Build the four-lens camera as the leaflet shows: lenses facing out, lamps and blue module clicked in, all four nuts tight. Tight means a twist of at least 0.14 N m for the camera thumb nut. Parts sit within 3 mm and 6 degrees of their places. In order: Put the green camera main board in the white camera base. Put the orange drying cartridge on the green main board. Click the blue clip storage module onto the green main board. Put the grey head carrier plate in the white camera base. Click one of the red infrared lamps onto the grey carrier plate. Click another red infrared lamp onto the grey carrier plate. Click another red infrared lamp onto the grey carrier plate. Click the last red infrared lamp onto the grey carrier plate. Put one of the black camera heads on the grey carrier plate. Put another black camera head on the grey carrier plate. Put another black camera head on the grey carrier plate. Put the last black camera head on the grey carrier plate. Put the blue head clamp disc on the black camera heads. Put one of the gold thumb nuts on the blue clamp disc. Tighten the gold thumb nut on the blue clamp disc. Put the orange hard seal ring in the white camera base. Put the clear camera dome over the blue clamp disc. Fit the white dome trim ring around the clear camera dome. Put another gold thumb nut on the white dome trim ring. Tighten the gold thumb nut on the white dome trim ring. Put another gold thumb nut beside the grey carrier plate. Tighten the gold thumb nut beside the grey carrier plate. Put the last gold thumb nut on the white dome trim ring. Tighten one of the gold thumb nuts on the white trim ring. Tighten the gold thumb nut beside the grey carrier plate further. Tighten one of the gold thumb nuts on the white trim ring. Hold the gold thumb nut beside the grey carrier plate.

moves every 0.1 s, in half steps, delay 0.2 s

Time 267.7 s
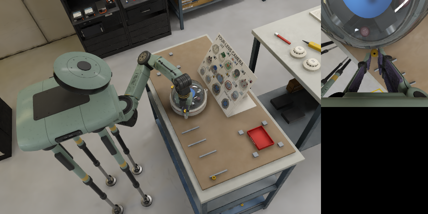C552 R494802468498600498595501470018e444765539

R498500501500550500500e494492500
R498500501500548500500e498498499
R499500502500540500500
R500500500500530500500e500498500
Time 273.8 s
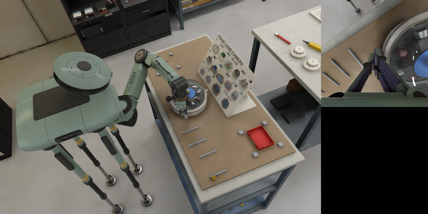C552 R490803466501600500518500598000e440759539

R560500489
R542500500
R510502509
R479500513e476500511
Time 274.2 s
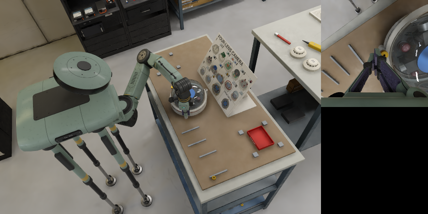C552 R497803464500600500518500598000e446758536

R463500512e466498515
R454500513e462500516
R455500511
R477500501
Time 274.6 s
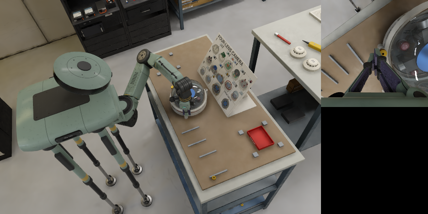C552 R494803465500600500518500598000e441759538

R505500491
R540500485
R560500489
R542500500
